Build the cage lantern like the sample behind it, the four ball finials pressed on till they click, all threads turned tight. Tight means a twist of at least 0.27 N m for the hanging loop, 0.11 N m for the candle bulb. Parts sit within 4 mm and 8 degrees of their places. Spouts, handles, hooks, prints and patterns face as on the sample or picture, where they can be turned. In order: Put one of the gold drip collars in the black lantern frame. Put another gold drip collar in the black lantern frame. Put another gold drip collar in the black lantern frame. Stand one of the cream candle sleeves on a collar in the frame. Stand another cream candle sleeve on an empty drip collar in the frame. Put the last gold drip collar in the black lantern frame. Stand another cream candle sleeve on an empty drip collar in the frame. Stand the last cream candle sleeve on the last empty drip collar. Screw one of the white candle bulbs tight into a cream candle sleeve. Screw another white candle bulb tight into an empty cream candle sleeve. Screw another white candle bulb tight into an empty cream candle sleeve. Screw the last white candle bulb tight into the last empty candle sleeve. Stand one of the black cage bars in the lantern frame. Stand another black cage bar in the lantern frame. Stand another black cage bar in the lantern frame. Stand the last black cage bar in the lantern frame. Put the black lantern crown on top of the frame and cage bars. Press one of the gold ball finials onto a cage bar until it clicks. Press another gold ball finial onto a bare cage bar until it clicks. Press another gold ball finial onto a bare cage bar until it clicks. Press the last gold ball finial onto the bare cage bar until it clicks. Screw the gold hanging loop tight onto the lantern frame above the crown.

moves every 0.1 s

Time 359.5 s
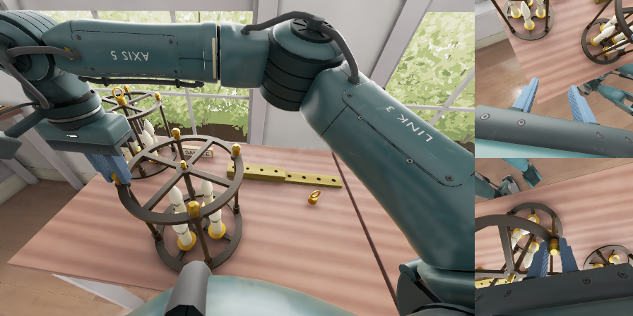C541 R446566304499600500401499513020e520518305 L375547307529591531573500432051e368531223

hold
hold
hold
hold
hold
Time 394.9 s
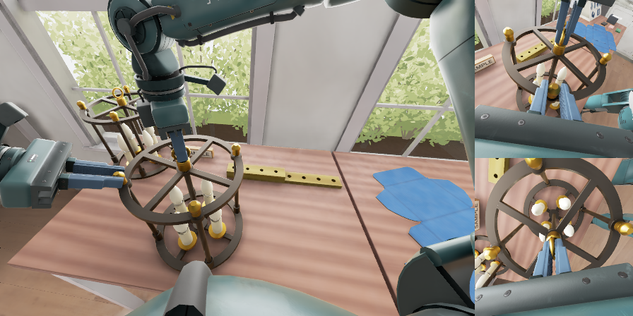C541 R473561315499600500541500409007e545493299 L446567304580550534539500408020e367541219

hold
R500500501500477500540
R500500501500455499540
R500500501500447500540
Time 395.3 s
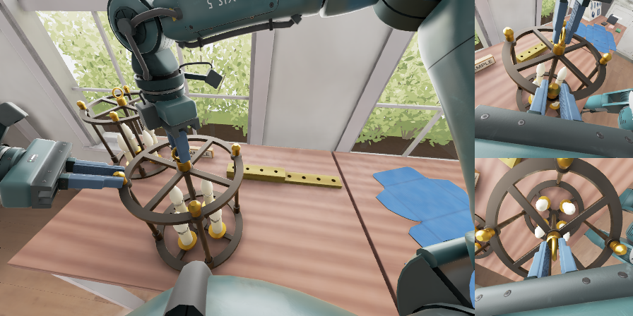C541 R473561315500600500574500433022e546495302 L446567304580550534539500408020e367541219

R500500500500447500500
R500500499500447500500
R499500499500447500500
R499500499500447500500
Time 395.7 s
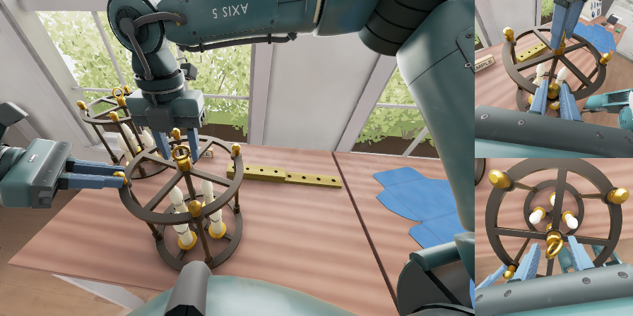C541 R473561315500600500600500505048e547502307 L446567304580550534539500408020e367541219

R500500499500447500500e501511507
R500500499500447500500
R499500500500447500500
R499501500500447500500
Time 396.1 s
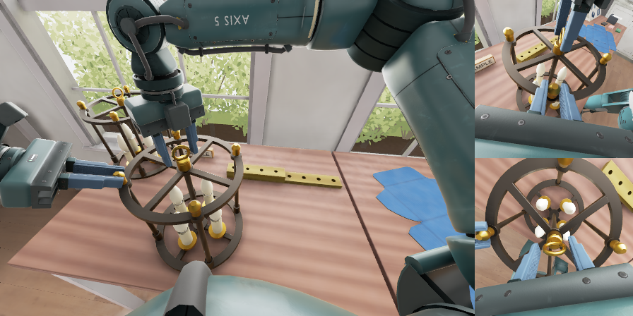C541 R473561315500600500567500574048e548507310 L446567304580550534539500408020e367541219

R499500500500447500500
R500500499500446500500
R500500499500447500500e500509504
R500500499500447500500
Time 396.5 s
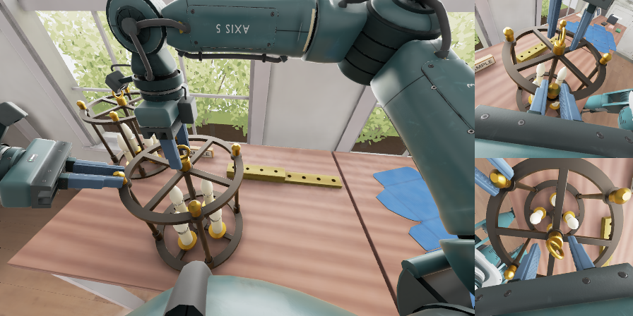C541 R473561315499600500505500600048e548512312 L446567304580550534539500408020e367541219

R500500500500451500500
R500500500499469500500
R500500500500488500500
hold
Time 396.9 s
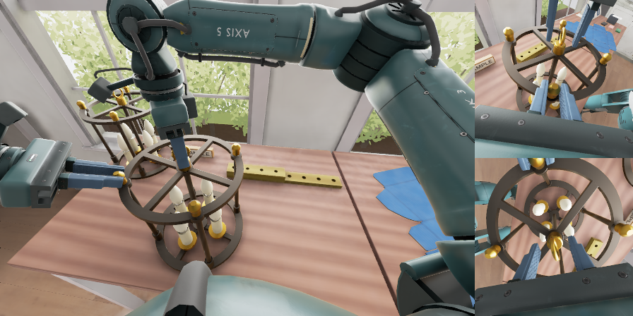C541 R474561315499600500458500591048e548515313 L446567304580550534539500408020e367541219

hold
R500500500500522500460
R500500501500544500460
R500500501500553499460
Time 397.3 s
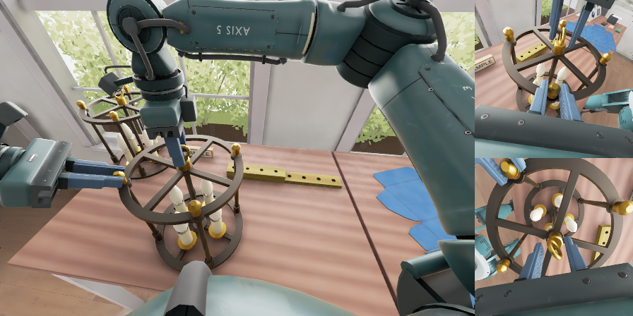C541 R474561315500600500498500600031e548513313 L446567304580550534539500408020e367541219

R500500500500553500464e499486494
R500500500500554500500
R500500499500553500500
R499500499500553500500
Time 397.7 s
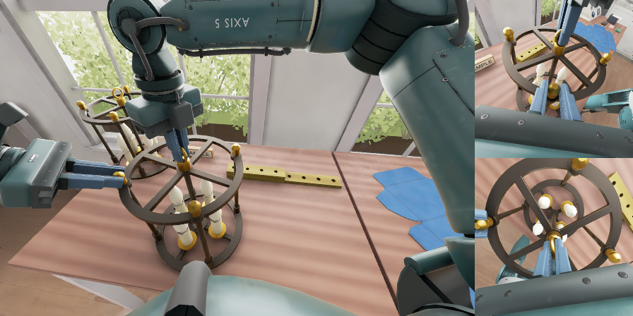C541 R474561315500600500569500572007e548508310 L446567304580550534539500408020e367541219

R499500500500553500500
R500500500500553500500
R500500500501553500500e498484490
R500500500501553500500
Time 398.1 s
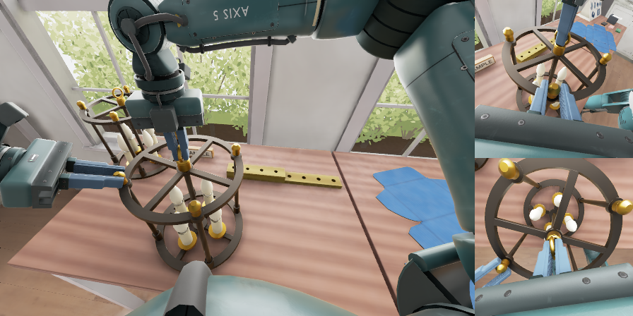C541 R473561315499600500600501502007e547503307 L447567304580550534539500408020e367541219

R500500500501553500500
R500500501501554499500
R500500501501554499500
R501500501501555500500
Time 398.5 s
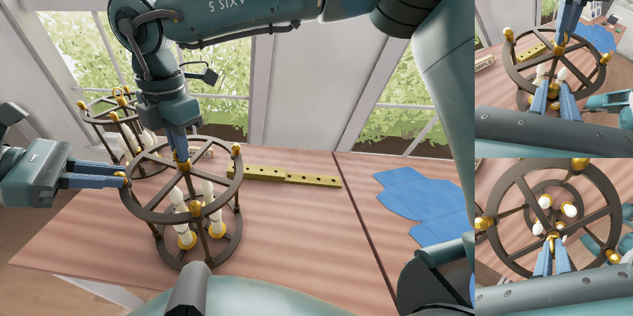C541 R473561315499600499579500439007e546497303 L447567304580550534539500408020e367541220

R501500501501551500500
R500500500500484500500 L500500500
hold
hold
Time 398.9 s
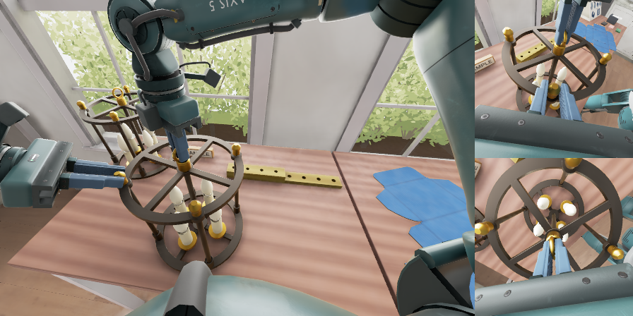C541 R473561315499600500575500434007e546497303 L447567304580550534539500408020e367541220

hold
hold
R500500501500518500500
R500500501500535500500
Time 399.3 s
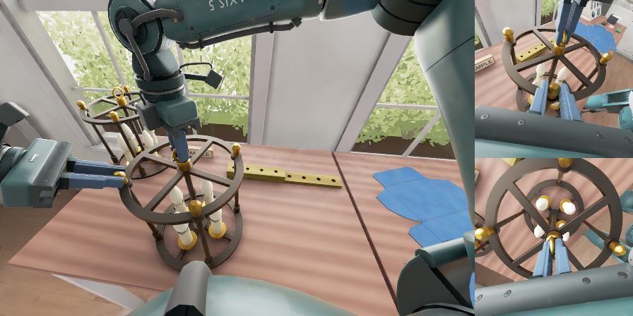C541 R473561315499600500563500423007e546496303 L447567304580550534539500408020e367541220

R500500501501528500500
R500500501501512500500
hold
hold
